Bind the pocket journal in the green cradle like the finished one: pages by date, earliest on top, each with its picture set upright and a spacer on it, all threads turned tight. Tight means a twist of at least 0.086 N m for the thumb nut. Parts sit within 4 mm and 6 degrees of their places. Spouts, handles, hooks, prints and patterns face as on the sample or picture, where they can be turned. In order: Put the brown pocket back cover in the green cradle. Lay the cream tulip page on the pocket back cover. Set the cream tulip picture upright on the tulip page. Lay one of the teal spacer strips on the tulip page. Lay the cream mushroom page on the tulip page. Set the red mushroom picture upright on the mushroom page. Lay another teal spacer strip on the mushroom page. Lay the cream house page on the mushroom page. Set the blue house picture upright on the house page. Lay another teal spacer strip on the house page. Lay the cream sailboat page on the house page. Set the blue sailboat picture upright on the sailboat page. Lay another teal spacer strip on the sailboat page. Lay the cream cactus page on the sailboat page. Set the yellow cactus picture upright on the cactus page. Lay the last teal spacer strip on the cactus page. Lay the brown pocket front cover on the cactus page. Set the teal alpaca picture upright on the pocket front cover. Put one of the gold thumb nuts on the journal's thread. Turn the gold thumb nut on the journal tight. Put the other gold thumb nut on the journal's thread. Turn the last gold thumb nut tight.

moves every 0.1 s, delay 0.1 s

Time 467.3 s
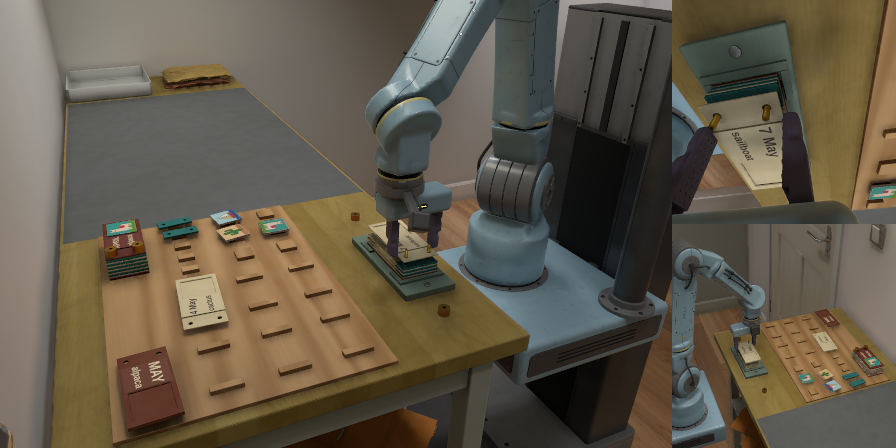C527 R521607432500600500409500460057e567500472

R500504500
R500504500
R500504500
R500503500
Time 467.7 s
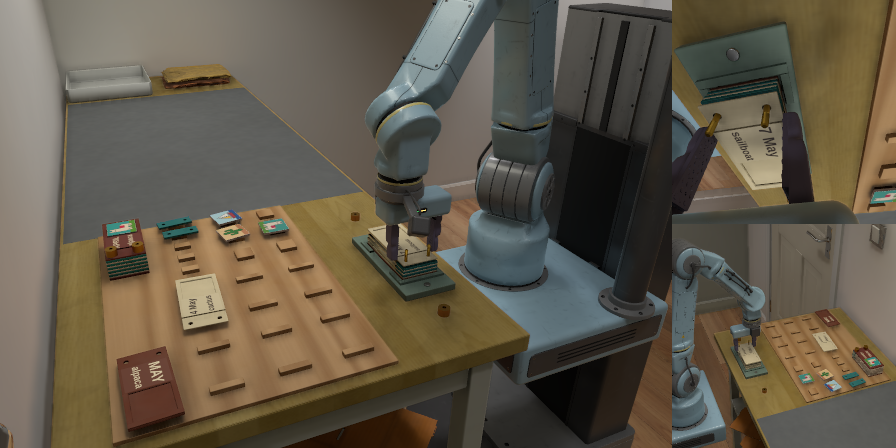C527 R521608432500600500409500460057e566501471

hold
hold
R500500500500499500510
R500500500500499500506
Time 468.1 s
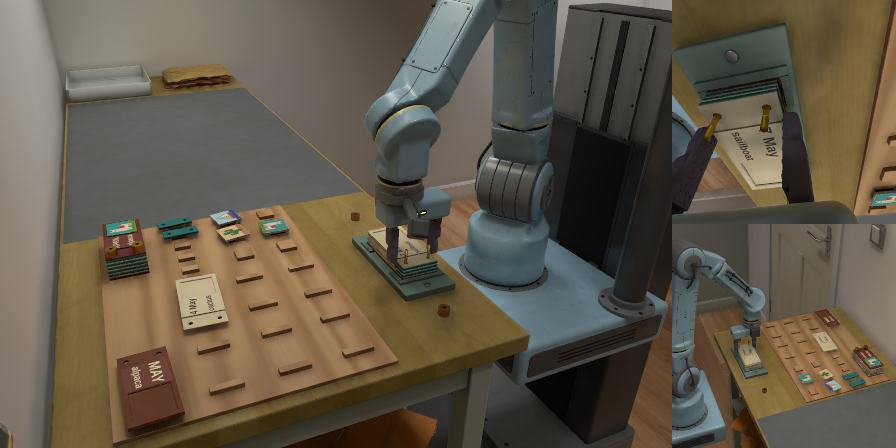C527 R521609432500600500409500459057e566501471

R500500500500500500500
hold
R500497500
R499490500
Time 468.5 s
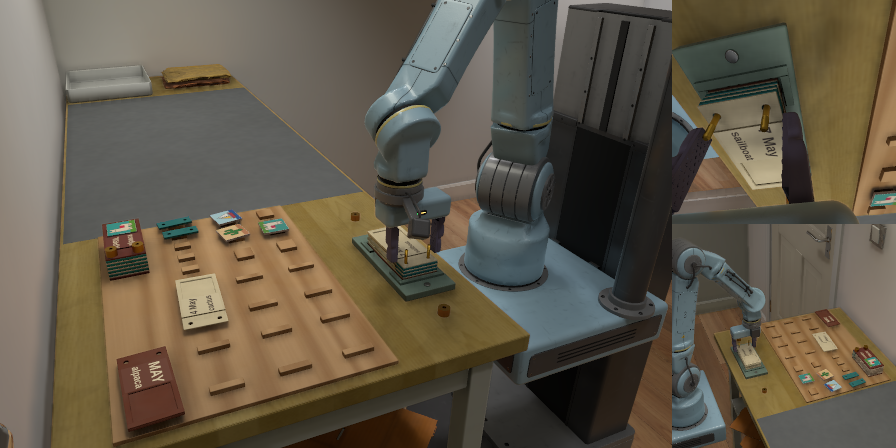C527 R521608432500600500409500459063e566501471

R498483500
R498477501
R492480505500500500487
R481490511500499500500
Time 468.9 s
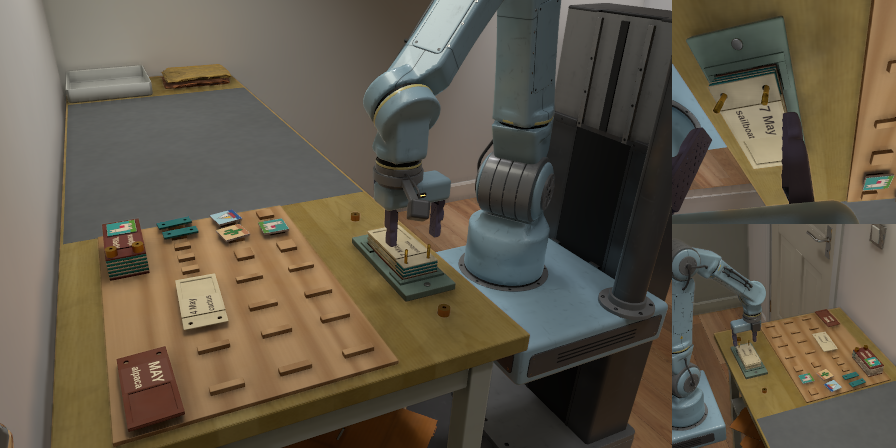C527 R520601433500600500409500459063e569500475

R467498518500498500500
R455500525500497500500
R448500530500497500500
R446501532501497500500
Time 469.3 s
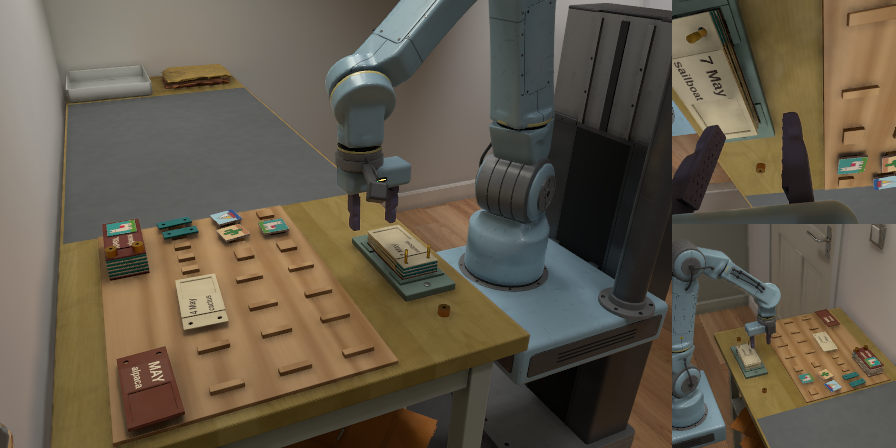C527 R504600441500600500410500456050e564500474

R445500532501497500500
R444501532500497500500
R445503532500497501500
R445507532500497501500
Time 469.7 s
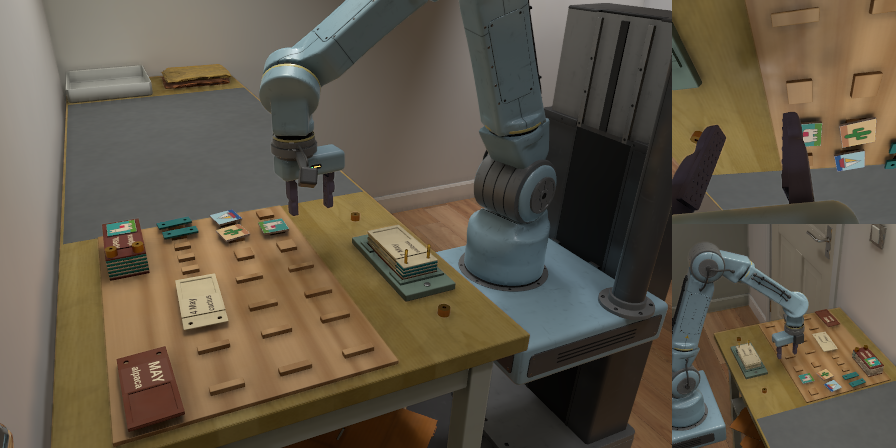C527 R480600455501600500412501452050e550504468

R444512532500496501500
R444515532500496501500
R450516529501497500500
R458514524501498500500
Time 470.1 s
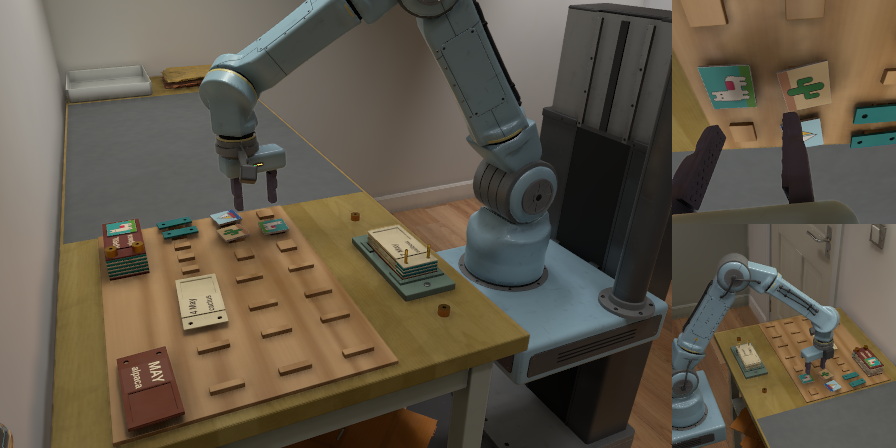C527 R453606470501600500415500447050e525516468

R469511517
R482506510500499501500
R491503504
R496501501
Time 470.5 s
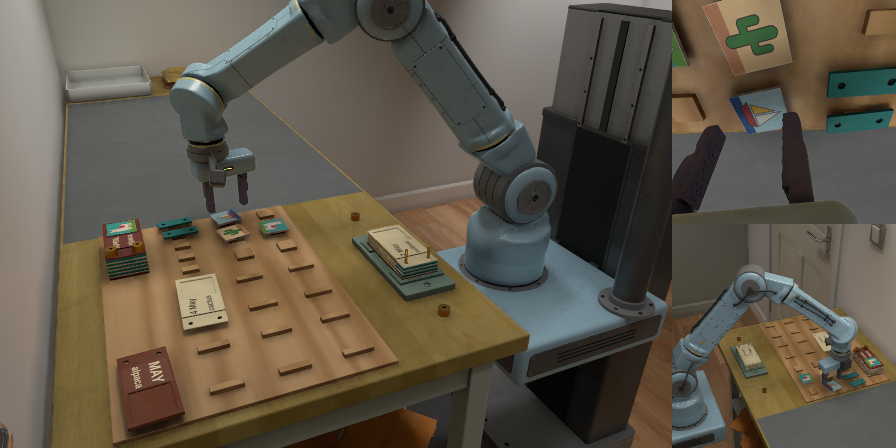C527 R444609475500600500416500445050e517521469

R498501501
hold
hold
hold
R500504499500499500500
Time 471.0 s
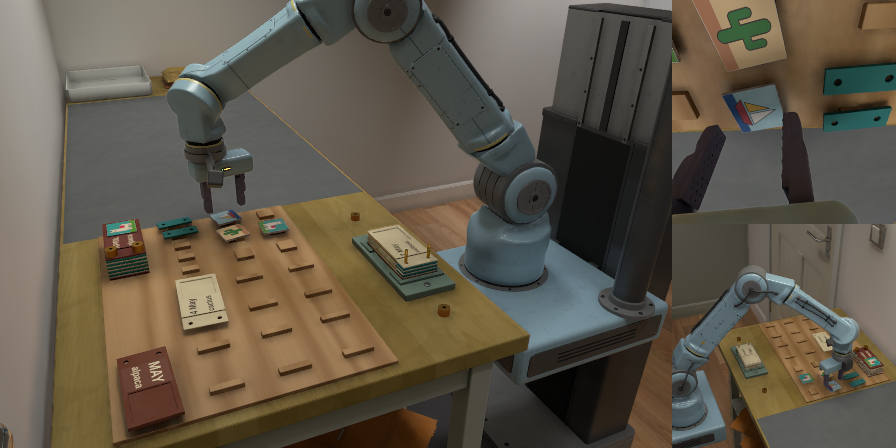C527 R443610476500600500416500445050e517521469

R501508499
R501510500
R500509501
R500507500
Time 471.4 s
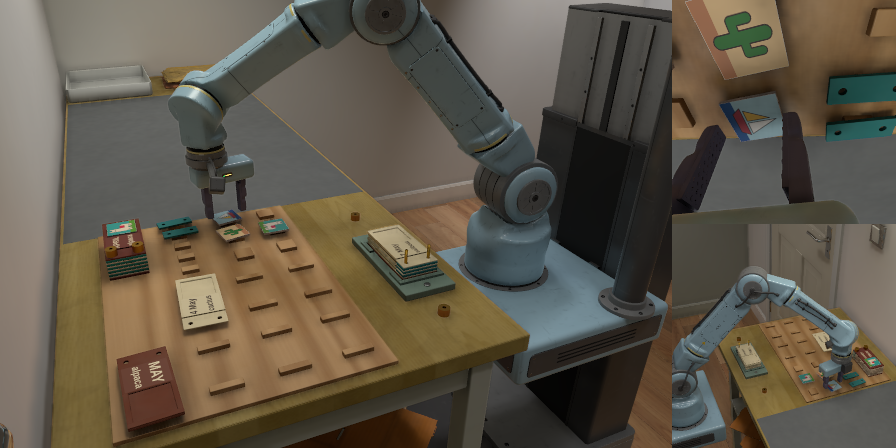C527 R444613475500600500417500445050e516522469

R500504500500500500491
R500502500
hold
R500500500500500500496
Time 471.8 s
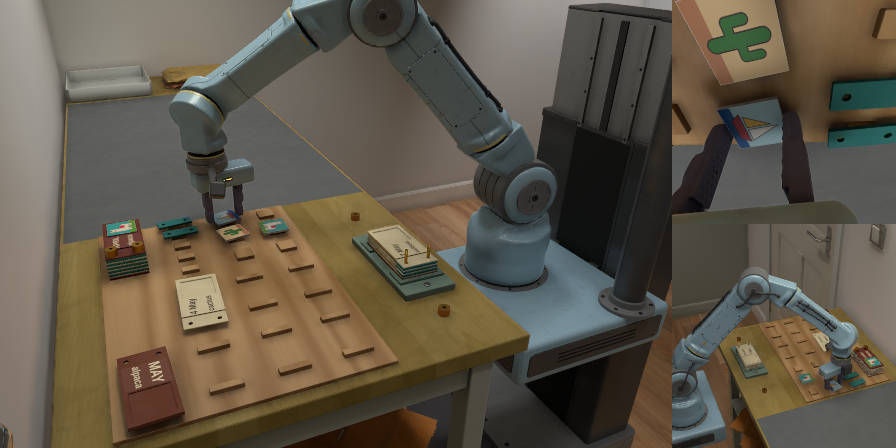C527 R444614476500600500417500445044e515523469

R500499500
R500492499
R503484499
R513477495
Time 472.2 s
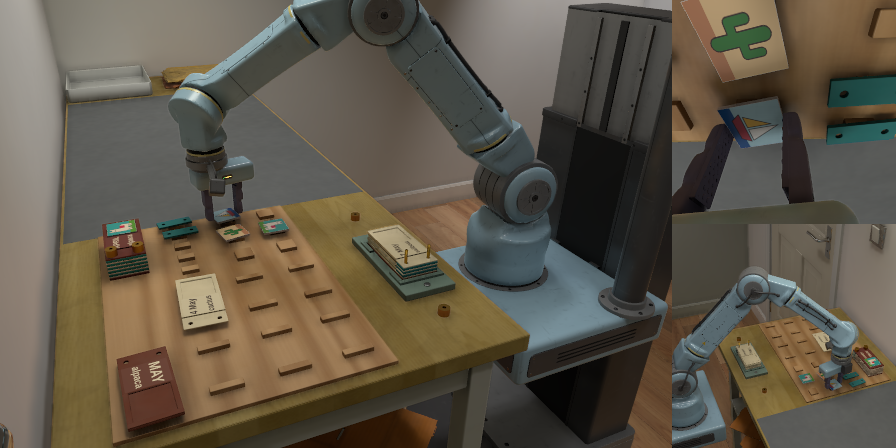C527 R444612475500600500417500445043e515522469

R524475491500501500500
R540482484499503500500
R553494479499505500500
R561500476500505500500
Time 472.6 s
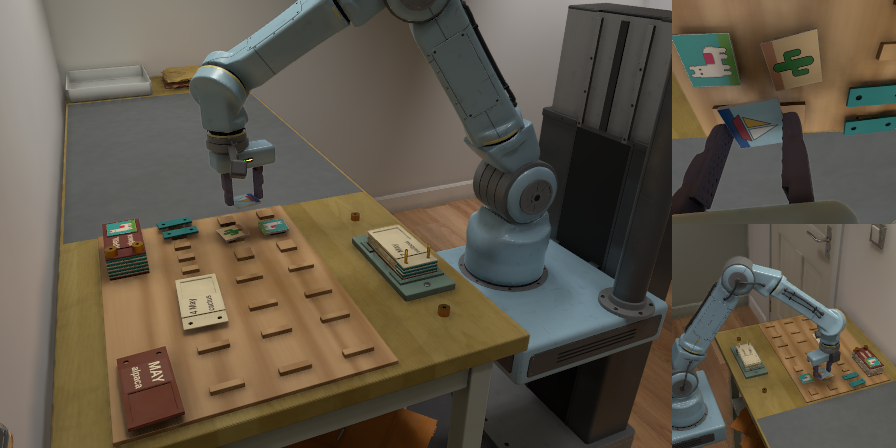C527 R457604470499600500415499447043e527515469

R562501476500504499500
R563501476500504499500
R564500475500505499500
R563501475500505499500
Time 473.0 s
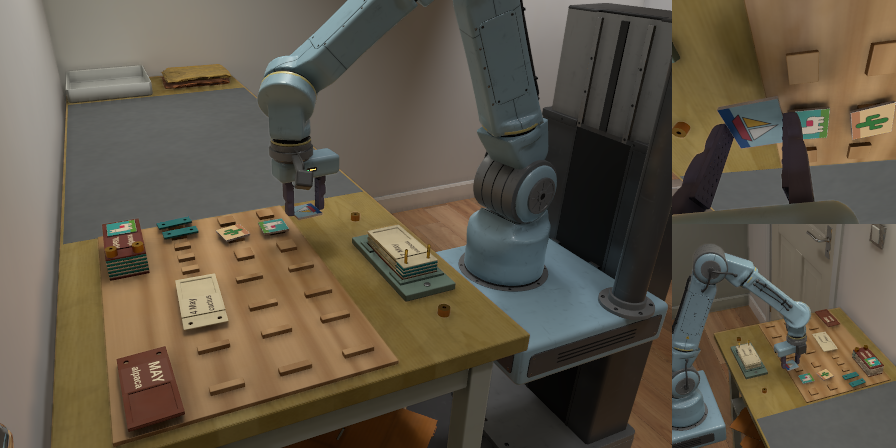C527 R488604459499600500411499454043e552503471

R561502476500505499500
R553502479500504499500
R544502482500503500500
R529501488500502500500
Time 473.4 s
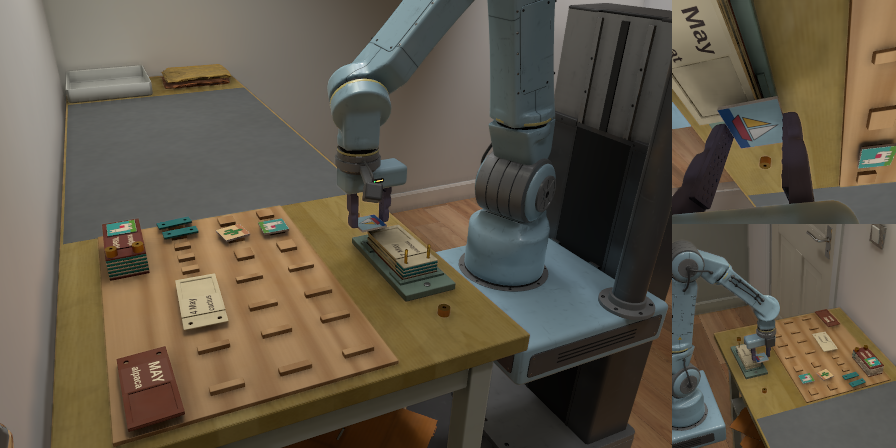C527 R511605450500600500408500460043e567500478

R517500493
R508500497500501499500
R503501499
R501501499
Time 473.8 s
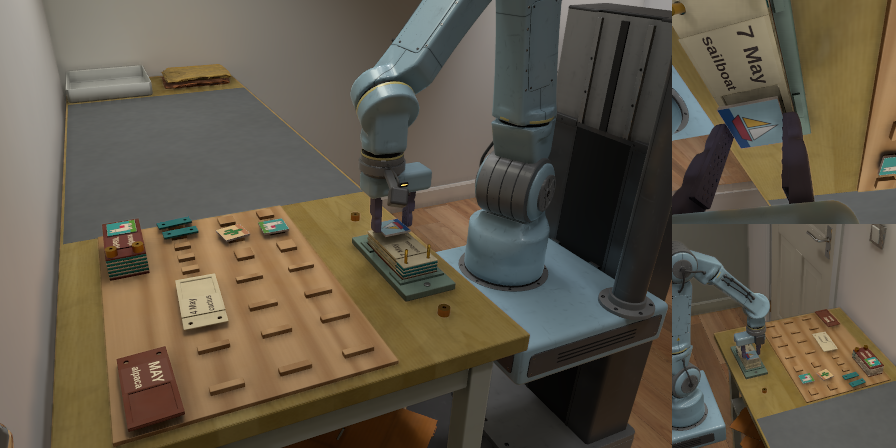C527 R516605448500600500408500461043e569499479

hold
hold
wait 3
R500502500
R500503501
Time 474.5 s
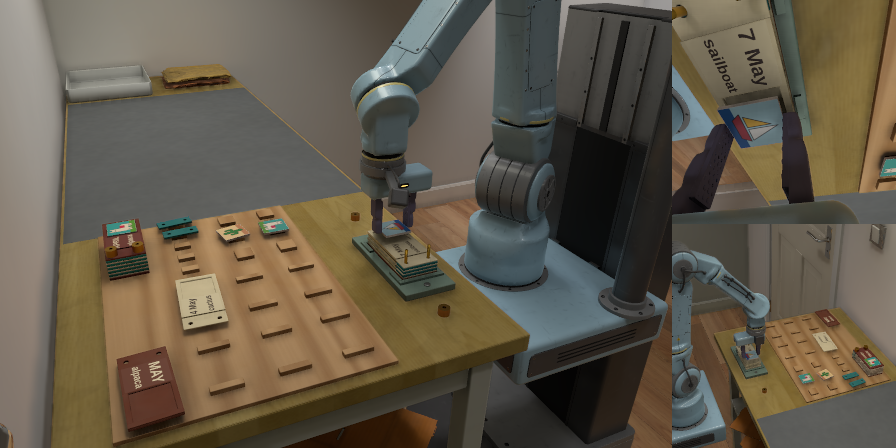C527 R516605448500600500408500461043e569499479

R500504501
R500504500
R499504500
R499505500
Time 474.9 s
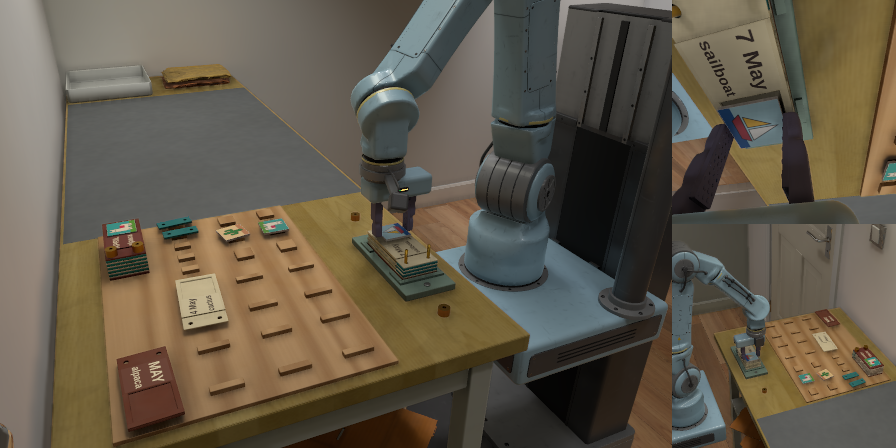C527 R516607448500600500408500461043e568500478

R500505500
R500505500
R500505500
R500500500
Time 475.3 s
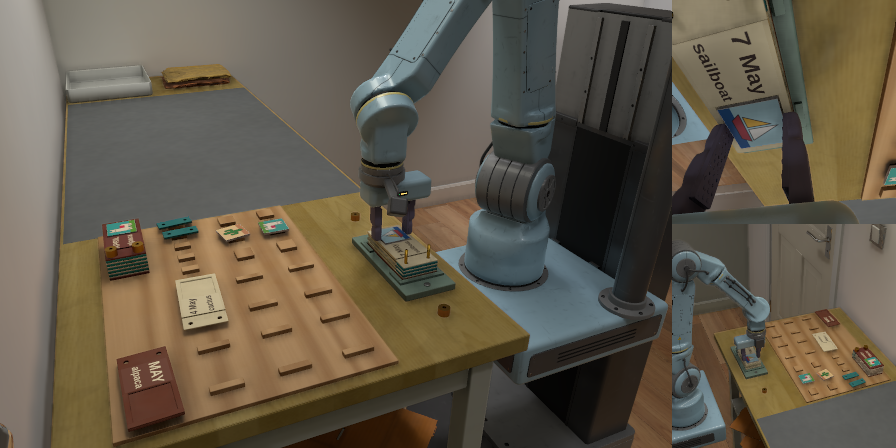C527 R516608448500600500408501461043e567500477

hold
hold
hold
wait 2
R500500500500500500510
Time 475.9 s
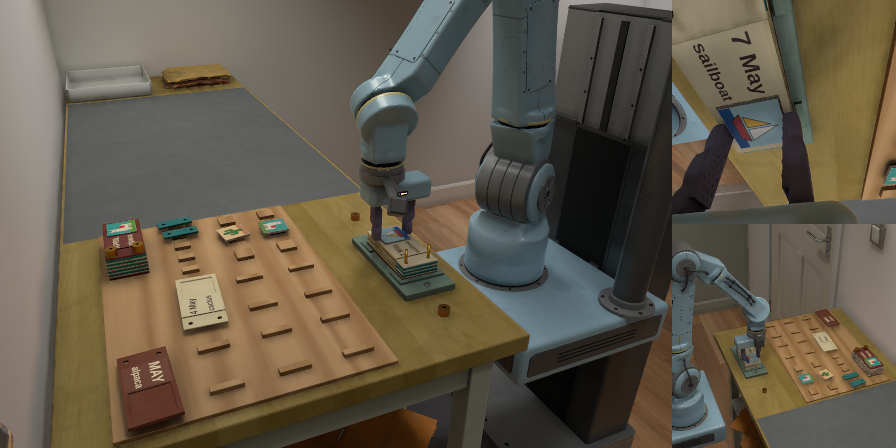C527 R516608448500600500408500461043e567500477

R500500500499500500506
hold
hold
R500498500
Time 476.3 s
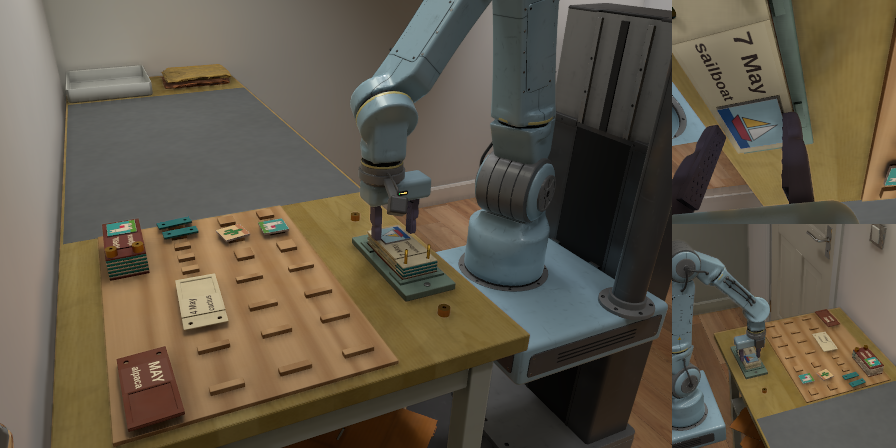C527 R516608448500600500408500461049e567500477

R499491500
R495485500500500500515
R484483502
R471485505501499500500
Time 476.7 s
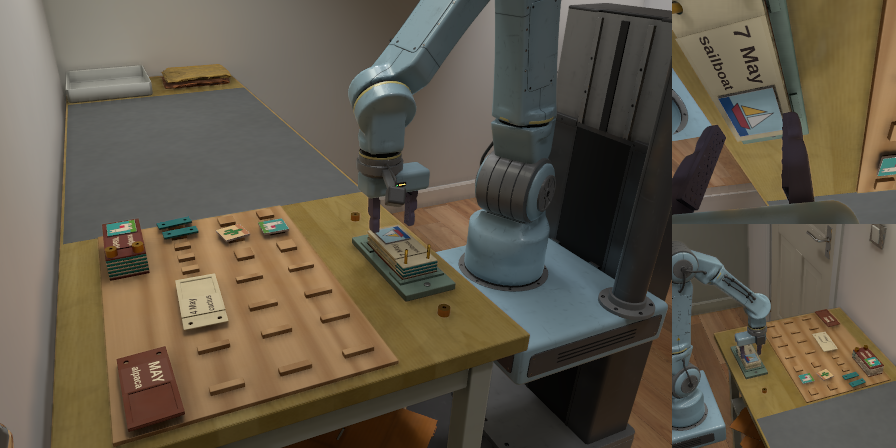C527 R514604448500600499408500461055e569500479

R454492507
R442498509
R435501510
R434500511500499501500
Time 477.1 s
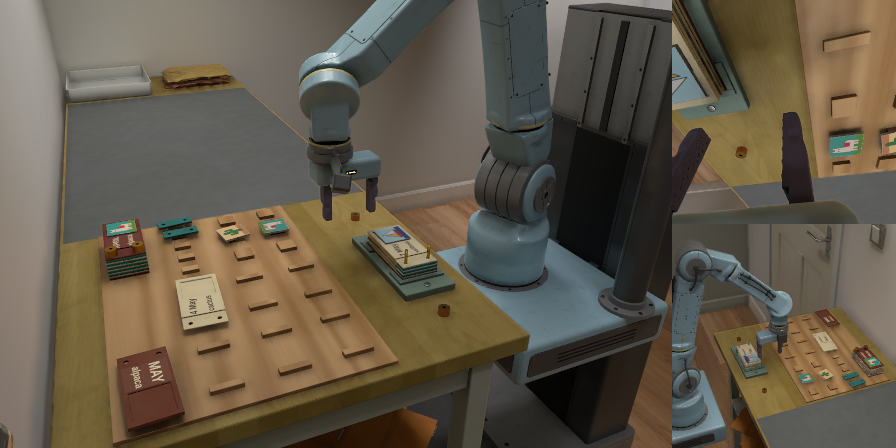C527 R493601452501600500408501460064e559502472

R433500510
R433501510500499501500
R433505510
R433509510500499500500
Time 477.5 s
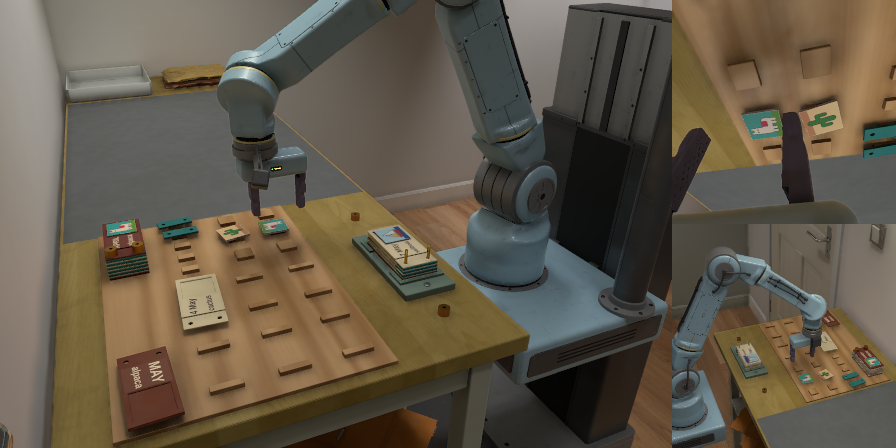C527 R460602456500600500409500459064e533513463

R433513510
R436515510500499501500
R444514508
R457510506
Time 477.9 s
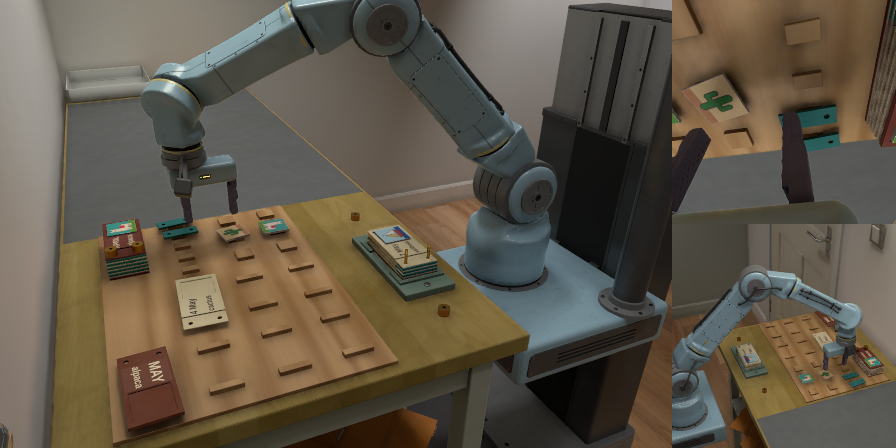C527 R436607460501600500409501458064e515525462

R471507503
R484504501
R493501500
R496500501
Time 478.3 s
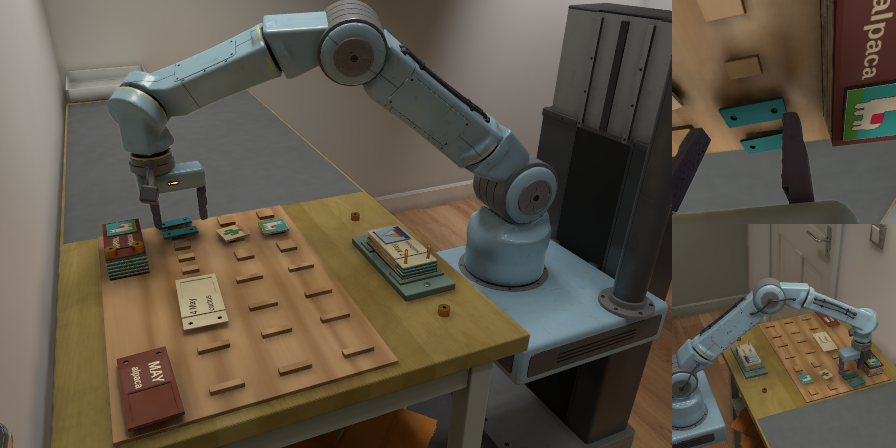C527 R425610461500600500409500458064e504535463

hold
hold
R501505499500499500500
R501509499
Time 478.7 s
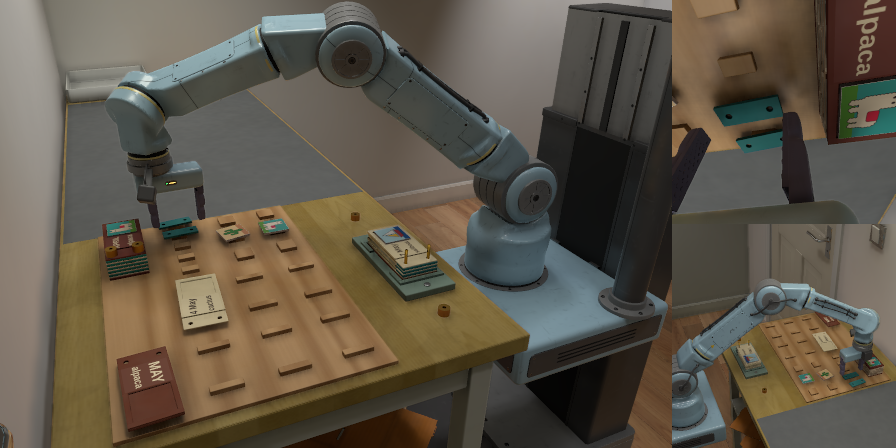C527 R425610461500600500410500457064e503536463

R500510500
R500509500
R500508500
R500505500500500500491
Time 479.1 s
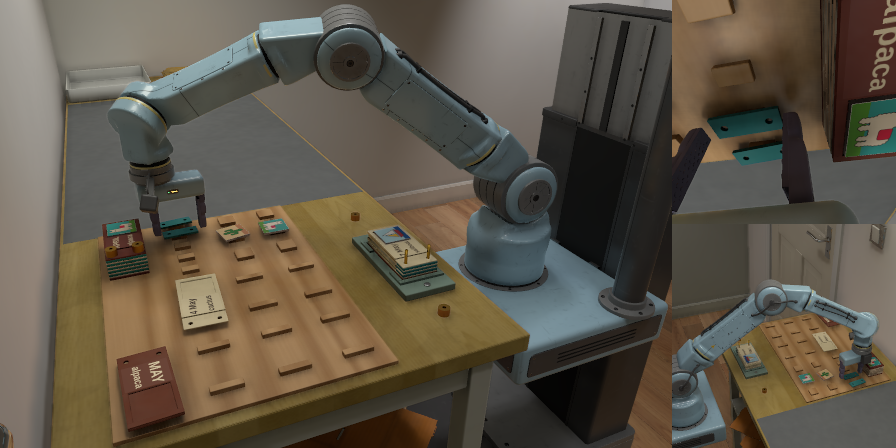C527 R425614461500600500410500457064e502537462

hold
hold
R500500500500500500496
R500499500
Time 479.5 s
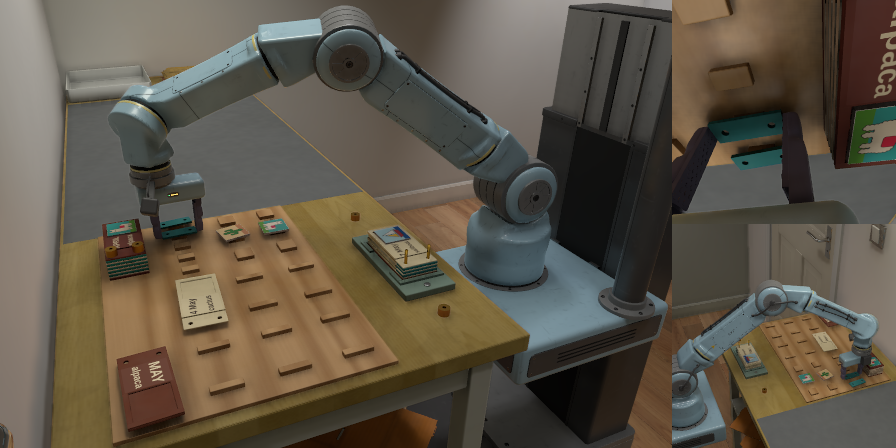C527 R425615461500600500410500457058e502537462

R501493500
R503484499
R511472496
R522465493
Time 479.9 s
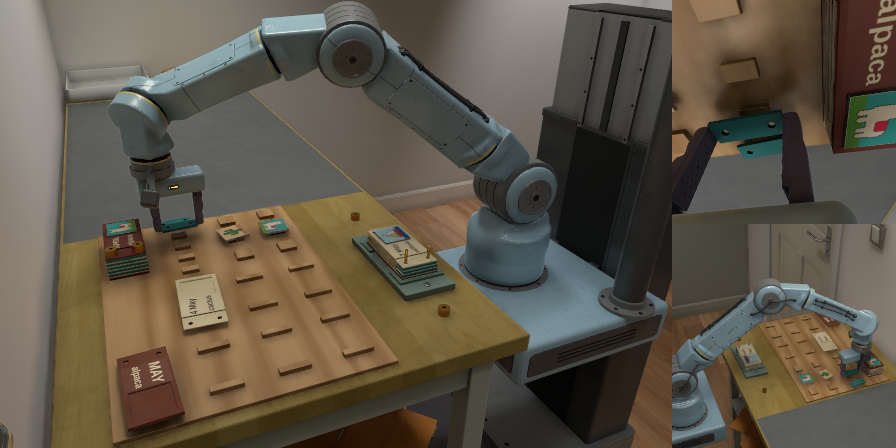C527 R426610461500600500410500457058e503536463

R539469488
R551482483
R558492480500501499500
R561498480
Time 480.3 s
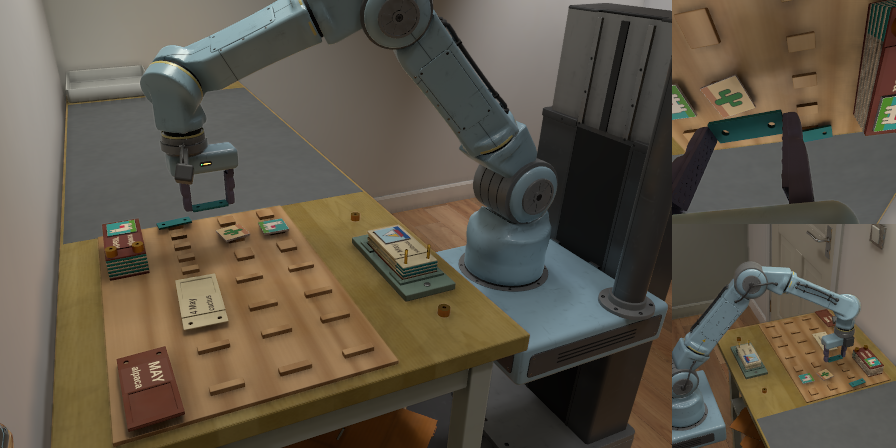C527 R443599455499600500410499457058e518522461

R562500480500501500500
R563501479500501500500
R563501479500501499500
R562501479
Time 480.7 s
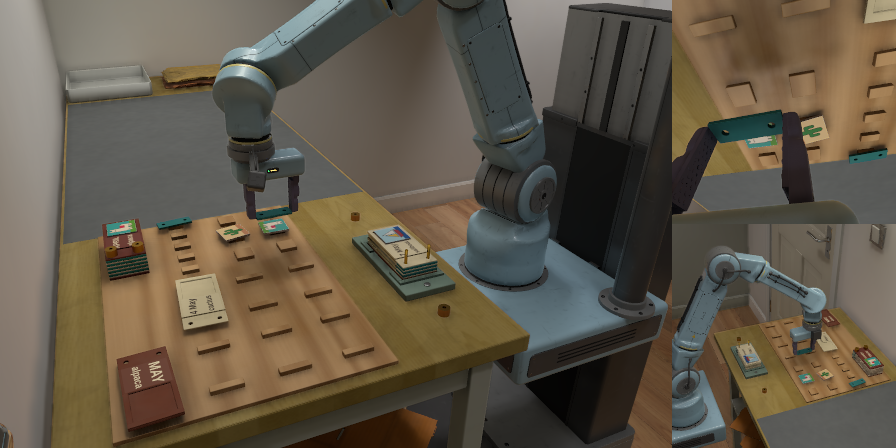C527 R470599447499600500409499458058e539510461

R562501480500501499500
R562501480
R562501479
R560502480500501500500
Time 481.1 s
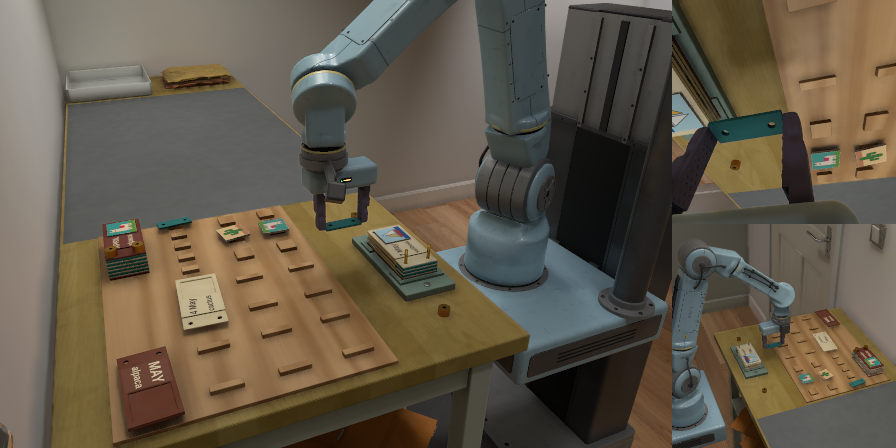C527 R498599438500600500409500459058e557503467

R552502483
R542501486
R527501490
R515500494
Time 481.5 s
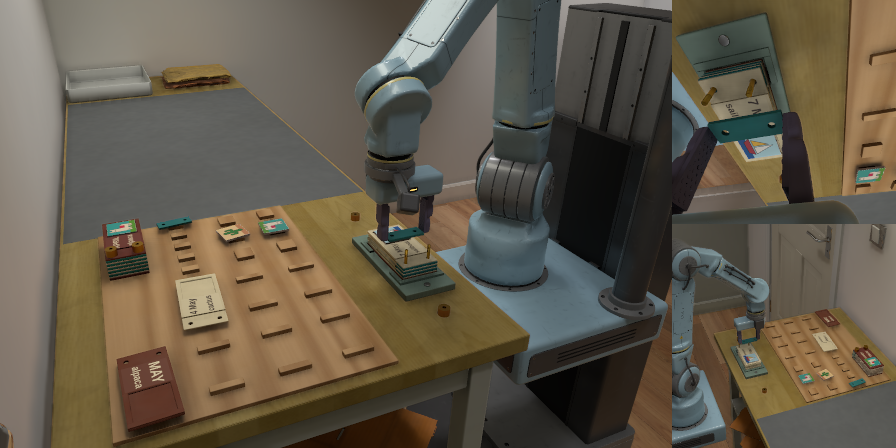C527 R518600432499600500408499460058e568500474

R507500497
R503500499
hold
hold
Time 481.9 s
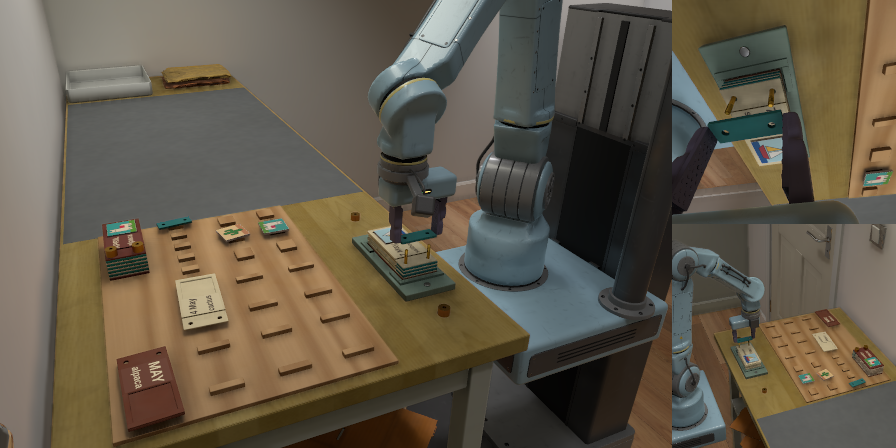C527 R522600431500600500408500460058e570500476

R500500500
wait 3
R501502498
R501503497
R501503497
R501503498
R501504498
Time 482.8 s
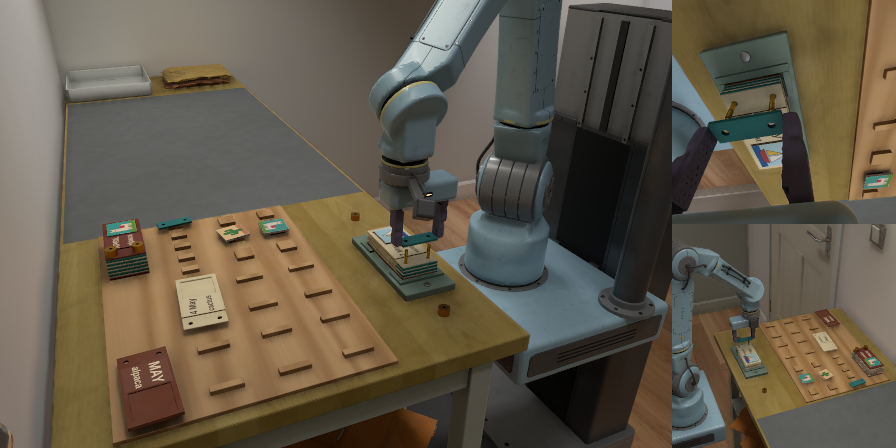C527 R522601430500600500408500460058e569500475

R501504498
R501504499
R500503500
R500502500
